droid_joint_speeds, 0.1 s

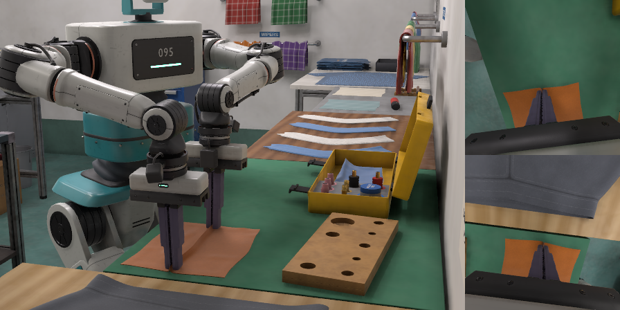R joints 96 48 -111 72 -77 76 -93, 540 -351 814, -3 6 -100, -91 -42 0, 2. L joints 88 -14 -99 61 -88 77 10, 451 -154 814, 3 -7 -100, 91 42 0, 2. Torso joints 303. Base. Camera 1333 -1075 1265, -65 72 -23, 74 67 -1

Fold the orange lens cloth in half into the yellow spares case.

[0.00, 0.00, 0.00, 0.00, 0.00, 0.00, 0.00, 0.97, 0.00, 0.00, 0.00, 0.00, 0.00, 0.00, 0.00, 0.96, 0.000, 0.000, 0.000, 0.00]
